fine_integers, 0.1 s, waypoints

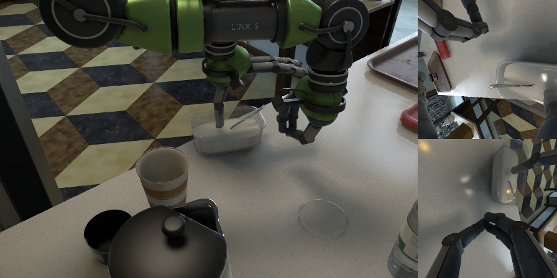R 608 -38 97, -30 41 -86, -41 76 51, 0, tips 0 -5 145, 12 3 146, -12 3 146. L 548 39 107, 58 21 -78, -77 -17 -62, 126, tips 0 100 129, 12 -100 130, -12 -103 129. Camera 544 -625 534, -12 77 -63, 99 14 -2
60811,-3820,9741,7235,-27682,-7300,0,0,-535,14474,1152,330,14607,-1151,334,14647,54830,3937,10659,-19965,15640,-4722,12610,0,9981,12906,1152,-9980,13025,-1151,-10260,12854

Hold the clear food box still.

60833,-3810,9760,7231,-27677,-7290,0,0,-386,14422,1151,234,14517,-1151,205,14599,54103,5066,10899,-21671,14549,-4069,12610,0,10270,12631,1151,-10208,12818,-1151,-10198,12884
